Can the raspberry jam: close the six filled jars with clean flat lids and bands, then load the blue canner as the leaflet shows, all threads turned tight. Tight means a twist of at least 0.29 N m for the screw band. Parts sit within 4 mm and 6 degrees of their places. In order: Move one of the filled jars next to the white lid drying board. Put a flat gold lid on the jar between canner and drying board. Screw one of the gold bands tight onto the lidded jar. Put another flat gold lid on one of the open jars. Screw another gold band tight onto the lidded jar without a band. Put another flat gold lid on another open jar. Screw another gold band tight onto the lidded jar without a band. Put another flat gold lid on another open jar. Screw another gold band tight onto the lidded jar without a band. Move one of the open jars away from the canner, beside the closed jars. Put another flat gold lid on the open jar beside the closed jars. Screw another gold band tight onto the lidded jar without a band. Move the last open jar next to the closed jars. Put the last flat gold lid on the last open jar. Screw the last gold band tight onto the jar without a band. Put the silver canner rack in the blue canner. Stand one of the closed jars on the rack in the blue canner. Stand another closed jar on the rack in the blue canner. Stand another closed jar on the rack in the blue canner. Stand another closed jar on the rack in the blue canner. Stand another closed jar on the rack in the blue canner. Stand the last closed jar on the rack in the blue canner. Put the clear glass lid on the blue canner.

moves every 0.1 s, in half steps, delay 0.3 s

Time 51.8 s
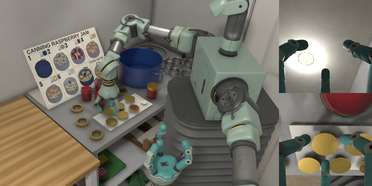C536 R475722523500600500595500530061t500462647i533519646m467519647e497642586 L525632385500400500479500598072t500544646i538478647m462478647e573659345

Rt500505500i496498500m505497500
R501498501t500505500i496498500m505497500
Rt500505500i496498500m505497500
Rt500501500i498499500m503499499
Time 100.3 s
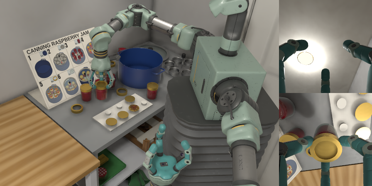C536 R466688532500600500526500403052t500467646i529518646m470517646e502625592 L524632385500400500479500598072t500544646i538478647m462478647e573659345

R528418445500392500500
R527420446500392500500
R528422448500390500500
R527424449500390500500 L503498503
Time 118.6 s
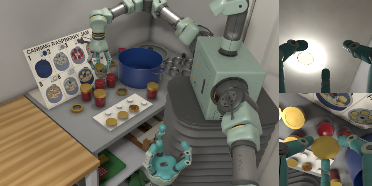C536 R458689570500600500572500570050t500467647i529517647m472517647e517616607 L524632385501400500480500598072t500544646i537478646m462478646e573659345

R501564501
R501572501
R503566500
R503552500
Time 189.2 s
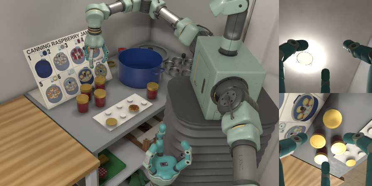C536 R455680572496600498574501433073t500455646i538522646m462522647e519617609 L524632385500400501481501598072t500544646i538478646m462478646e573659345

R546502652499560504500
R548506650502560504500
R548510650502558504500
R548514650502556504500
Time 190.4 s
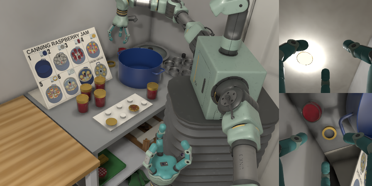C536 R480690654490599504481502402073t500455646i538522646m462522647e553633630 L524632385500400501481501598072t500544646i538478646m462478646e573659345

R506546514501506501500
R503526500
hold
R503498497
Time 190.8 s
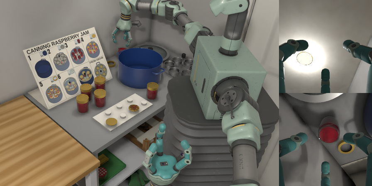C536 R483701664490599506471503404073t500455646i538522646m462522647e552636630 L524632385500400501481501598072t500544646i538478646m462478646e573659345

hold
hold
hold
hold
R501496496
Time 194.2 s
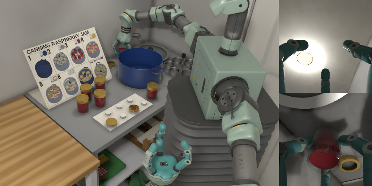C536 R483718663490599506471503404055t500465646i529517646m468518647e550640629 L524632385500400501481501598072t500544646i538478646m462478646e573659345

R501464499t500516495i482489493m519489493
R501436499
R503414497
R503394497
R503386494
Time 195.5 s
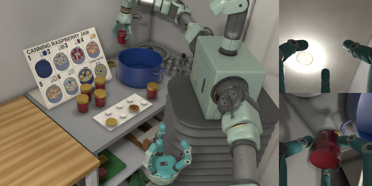C536 R483683647490599506473503404051t500467646i528516646m470518646e558635631 L524632385500400501481501598072t500544646i538478646m462478646e573659345

R501482385499492499500e486484495
R501484382499492499500e483480492
R500488384497492500500i482489493m517488494e473476492
R501494385499494501500
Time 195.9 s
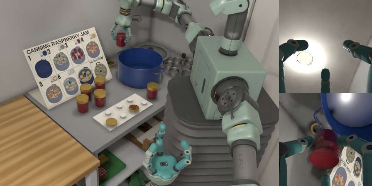C536 R482679629489599507477504403051t500467646i528516646m470518646e558635631 L524632385500400501481501598072t500544646i538478646m462478646e573659345

R501498385500494500500
R502504384500494500500
R501510385499492499500
R501516385
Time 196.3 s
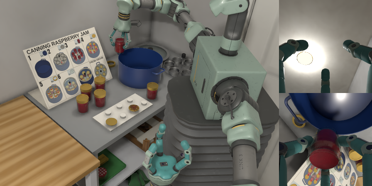C536 R482678608489599506481504402051t500467646i528517646m469517646e554632630 L524632385500400501481500598072t500544646i538478646m462478646e573659345

R501524388497494500500
R501536394497494500500e439486472
R501552409e442494472
R502568429499496501500i483488493m518489493e449508476
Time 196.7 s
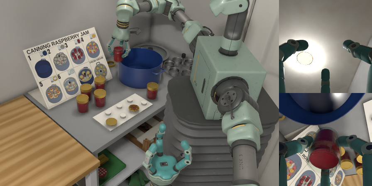C536 R481681585489599506485504401051t500467646i528517646m469517646e542627626 L524632385500400501481500598072t500544646i538478646m462478646e573659345

R502586456e462522482
R503598479
R504602496
R504592501
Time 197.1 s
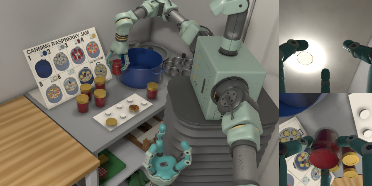C536 R481691572489599505488504401051t500467646i528516646m469517646e535627622 L524632385500400500481500598072t500544646i538478646m462478646e573659345

R503570503
R503548500
R501524499
R503508500500500500500
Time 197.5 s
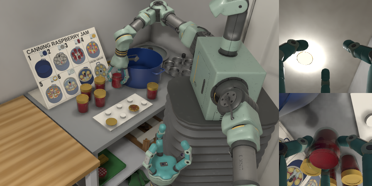C536 R481710570489599505488504401051t500467646i528516646m469517646e531633621 L524632385500400501481501598072t500544646i538478646m462478646e573659345

R501498501
hold
hold
Ri484487493
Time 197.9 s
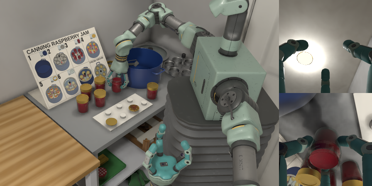C536 R481715570489599505488503401051t500467646i528516646m469517646e530636620 L524632385500400501481500598072t500544646i538478646m462478646e573659345

hold
hold
R501496501
hold
hold
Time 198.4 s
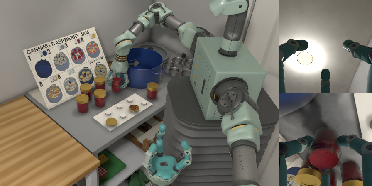C536 R481715571489599505488503401051t500466646i528516646m470517646e530636620 L524632385500400501481500598072t500544646i538478646m462478646e573659345

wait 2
R503500500
R503504500
R503508500
R503510500
R503510500
R503510500t500511497i487491495m513491496
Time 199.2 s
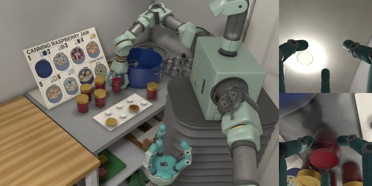C536 R481716571489599505488503401051t500466646i528516646m470517646e530637620 L524632385500400501481500598072t500544646i538478646m462478646e573659345

Rt500504499i495497499m504497499
Rt500499500i501500500m499500500
Rt500498500i502501500m499501500
Rt500497500i503502500m498502500
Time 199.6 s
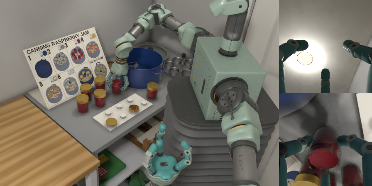C536 R481718571489599505488503401052t500466646i528516646m469517646e530638620 L524632385500400501481500598072t500544646i538478646m462478646e573659345

Rt500497500i504502500m497502500
Rt500491500i509505500m492505500
Ri508505500m494504500
hold
hold
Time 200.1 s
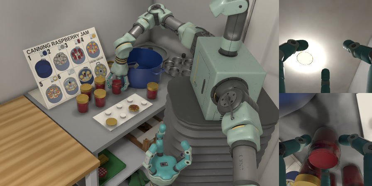C536 R481718571489599505488503401061t500461646i533518646m466519646e530638620 L524632385500400501481500598072t500544646i538478646m462478646e573659345

hold
hold
R501476501
R500454500500498500500t500504500i497498500m503498500
R501426496500490500500t500505500i496498500m504498500
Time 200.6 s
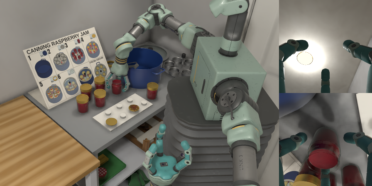C536 R481718571489599505488503401075t500454646i539522646m461523646e530638620 L524632385500400501481500598072t500544646i538478646m462478646e573659345

R502412489500478500500t500505500m504498500e504462501
R502416464500458497500t500504500i496498500m504498500e485454487
R500432438500436497500t500504499i495497499m505497499
R500462416500420494500t500502500i498499500m502499500
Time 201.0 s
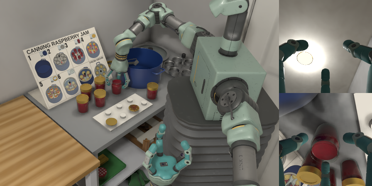C536 R481712570489599505490503401070t500457646i537521646m463522646e531635621 L524632385500400501481500598072t500544646i538478646m462478646e573659345

R498480409500410494500t500505499i495497499m506497499
R498496409500406494500t500499501i500500501m499500501
R500506414501404496500
R500510419501404496500
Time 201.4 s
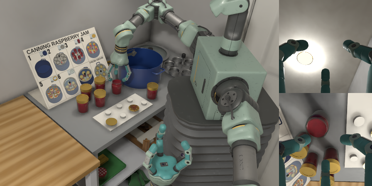C536 R481699559490600500531503405060t500462646i533519646m467519646e524627615 L524632385500400500481500598072t500544646i538478646m462478646e573659345

R501514421503404497500e437486435
R500516422503404497500e438486431
R500520422503406497500e441490431
R500524422503406497500e442494424
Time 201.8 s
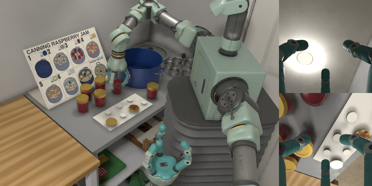C536 R480700543495600496580502440060t500461647i533519647m467519647e512625605 L524632385500400500481500598072t500544646i538478646m462478646e573659345

R500526419504404498500e443500422
R500530416503404500500e444502412
R501534415503406500500
R501542415503412500500
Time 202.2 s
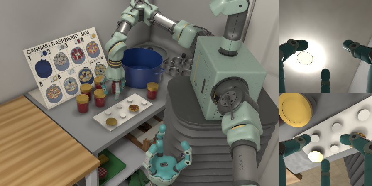C536 R480704530499600496599501488061t500461647i533519647m467519647e504624595 L524632385500400500481500598072t500544646i538478646m462478646e573659345

R500544419503422503500
R501542439501442501500
R502534462500462503500
R502520483 L503496503500500500500
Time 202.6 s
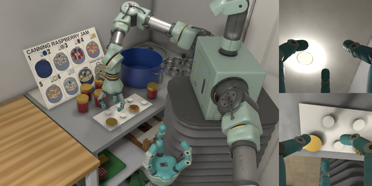C536 R479711513501600499586500551061t500461647i533519647m467519647e492625574 L524632385500400500481500598072t500544646i538478646m462478646e573659345

hold
hold
R501496501500500500500 L503498503
hold
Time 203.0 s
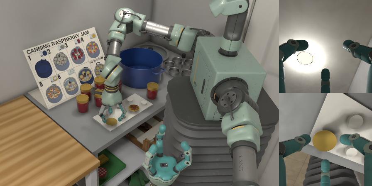C536 R479717506500600500573500569061t500461647i533519647m467519647e490628568 L524632384500400500481500598072t500544646i538478646m462478646e573659345

hold
R500510503
R502524504
R502528504
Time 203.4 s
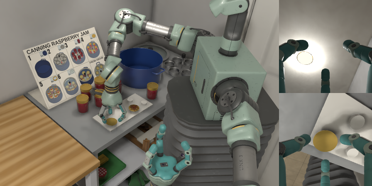C536 R479717505500600500572500569061t500461647i533519647m467519647e490628568 L524632385500400500481500598072t500544646i538478646m462478646e573659345

R503522503
R501512501
R501508501t500505500i496498500m504498500
Rt500506500m505497500
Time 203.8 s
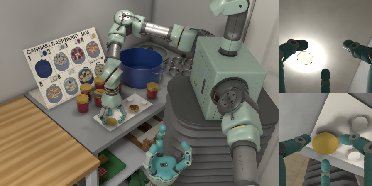C536 R479721506500600500573500569061t500461647i533519647m467519647e489631568 L524632385500400500481500598072t500544646i538478646m462478646e573659345

Rt500506500i496498500m505497500
R503498503t500506500i496497500m505497500
Rt500501500i496497500m501500500
Rt500502499i498499499m502499499
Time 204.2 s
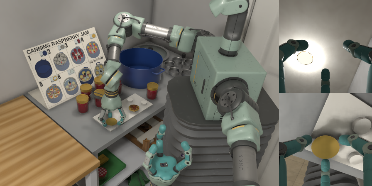C536 R479723506500600500573500569052t500466647i530517647m470517647e489632567 L524632385500400500481500598072t500544646i538478646m462478646e573659345

R503496503
R503484503i499500499
R502468507
R503450524500498500500
R503436548500496500500
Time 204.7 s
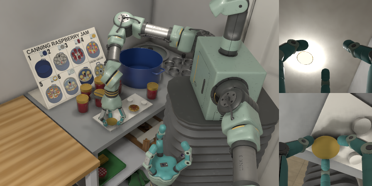C536 R479723506500600500573500569050t500468647i529517646m471517647e489631568 L524632385500400500481500598072t500544646i538478646m462478646e573659345

R503424583500492500500
R503418610500488500500
R504420630500486500500
R506424637499484499500
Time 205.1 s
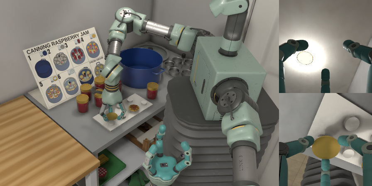C536 R479714511500600500571500570050t500468647i529517646m471517647e493624576 L524632384500400500481500598072t500544646i538478646m462478646e573659345

R506430640501484499500e589458607
R505434641501484499500e595472601
R505440641501484499500e597496598
R505446641501486499500e595510588
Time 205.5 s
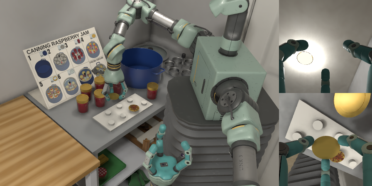C536 R480700534500600499565501576050t500468647i529517646m471517647e508615597 L524632385500400500481500598072t500544646i538478646m462478646e573659345

R505460623501488499500e580524572
R502474599e559524551
R502490566501496501500
R501502541501498501500
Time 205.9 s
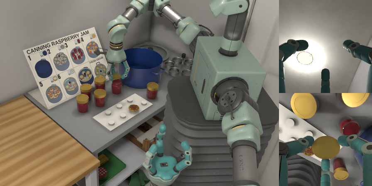C536 R480691556500600499558500581050t500468647i529517646m471517647e522615611 L524632385500400500481500598072t500544646i538478646m462478646e573659345

R502504518
R502502507
hold
hold
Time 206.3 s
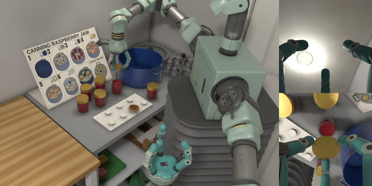C536 R481688570500600499555501583050t500468647i529517646m471517647e532619619 L524632385500400500481500598072t500544646i538478646m462478646e573659345

R503510500
R501524499
R500546497
R500562497
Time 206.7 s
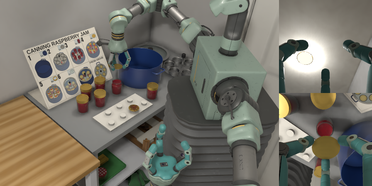C536 R481689571500600500555500583050t500468647i529517646m471517647e532619619 L524632385500400500481500598072t500544646i538478646m462478646e573659345

R500570497
R500566500
R500552500
R501538501e491526498
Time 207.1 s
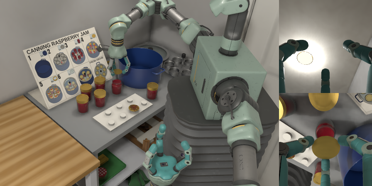C536 R480699571500600500555500583050t500468647i529517646m471517647e530624618 L524632385500400500481500598072t500544646i538478646m462478646e573659345

R503524500e494524500
R503516500
R503508500
R501506501t500501500
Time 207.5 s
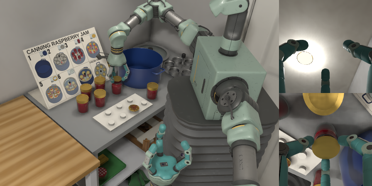C536 R480708571500600500555500583050t500468647i529517646m471517647e528628618 L524632385500400500481500598072t500544646i538478646m462478646e573659345

Ri499500500m501500500
Rt500499500i501500500m499500500
Rt500498500i502501500m498501500
R503496500t500496500i503502500m497502500
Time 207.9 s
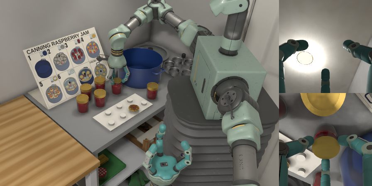C536 R480709571500600500555500583051t500468647i529517647m471517647e528629618 L524632385500400500481500598072t500544646i538478646m462478646e573659345

Rt500496500i504502500m496502500
Rt500496500i502501500
hold
hold
hold
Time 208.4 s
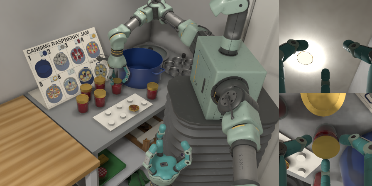C536 R480709571500600500555500583059t500463647i533519647m468519647e528629618 L524632385500400500481500598072t500544646i538478646m462478646e573659345

R503476500
R503452500
R501412501
R501384501t500505500i496498500m504498500
R501362501t500506500m505497500
R502358504501504499500t500506500i496497500m505497500
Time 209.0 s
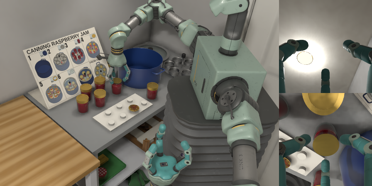C536 R480704571500600500555500583061t500461647i533519647m466519647e530627619 L524632385500400500481500598072t500544646i538478646m462478646e573659345

R497376521501518499500t500506500i496497500m505497500e515446495
R493404547501538499500t500506500i496497500m505497500
R485440586500562500500t500506500i496498500m505497500
R479470616500580500500t500506500i496498500m505497500
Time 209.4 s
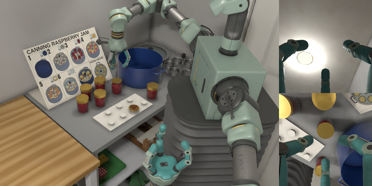C536 R480680571500600500556500583050t500468647i529517647m471516647e533617619 L524632385500400500481500598072t500544646i538478646m462478646e573659345

R477494630500592500500t500506500i496498500m505497500
R478508629501596499500t500506500i496498500m505497500
R480518621501598499500t500506500i496498500m505497500
R479526616501598499500t500506500i496498500m505497500
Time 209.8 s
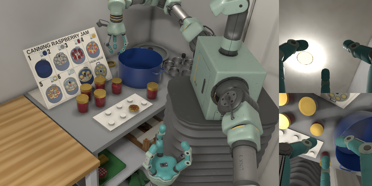C536 R477670587500600499584500554036t500476647i524514647m477513647e539618622 L524632385500400500481500598072t500544646i538478646m462478646e573659345

R479530613503598500500t500506500i496498500m505497500
R481534614503598500500t500506500i496498500m505497500
R479542619503598500500t500506500i496497500m505497500
R478550623501596501500i496497500m505497500
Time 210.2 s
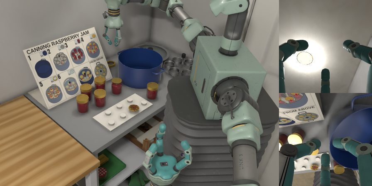C536 R473673607501600499600499504025t500482647i520512647m482510647e541621624 L524632385500400500481500598072t500544646i538478646m462478646e573659345

R479556616501584501500i496497500m505497500
R483564603501568501500i495498500
R489582566501542501500i495498500
R495602533501520501500t500500499i499500499m502499499e477534490
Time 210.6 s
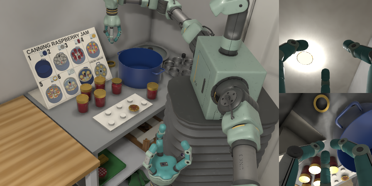C536 R469682631501600499579499439011t500490647i515508647m489506647e538626623 L524632385500400500481500598072t500544646i538478646m462478646e573659345

R499618507501506501500i497498500m500500499e481544494
R501622501
R503604497501500501500
R504576498
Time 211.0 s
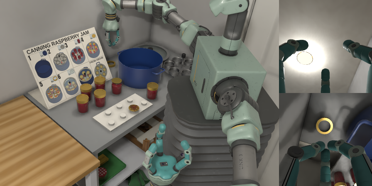C536 R467696642501600499562498421005t500490647i511506647m492505647e534631622 L524632385500400500481500598072t500544646i538478646m462478646e573659345

R503540497
hold
hold
hold
